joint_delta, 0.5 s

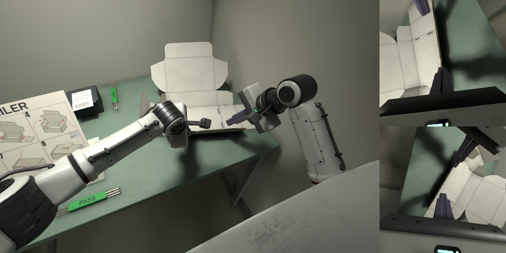R joints 3 23 14 122 35 -96 -95, 465 -333 109, 51 15 -85, 84 12 53, 0. L joints 61 -9 -83 63 42 -60 -36, 527 -195 47, 38 -35 -85, -82 29 -49, 3. Torso joints 396. Base. Head -24 50. Camera 140 -31 581, 59 -26 -77, -41 -91 0

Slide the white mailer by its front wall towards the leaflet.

L479548489619435437620498 B500500500 E501500
